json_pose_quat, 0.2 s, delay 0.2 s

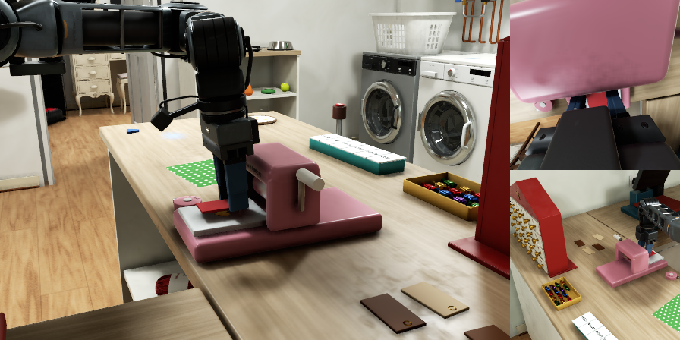R 642 -195 65, 9 -1 -100, -4 -100 1, 39. Camera 389 -886 328, 37 88 -29, 92 -39 -1
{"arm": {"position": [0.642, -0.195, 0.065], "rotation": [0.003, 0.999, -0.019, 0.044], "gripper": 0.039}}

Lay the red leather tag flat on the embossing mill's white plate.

{"arm": {"position": [0.647, -0.195, 0.058], "gripper": 0.031}}
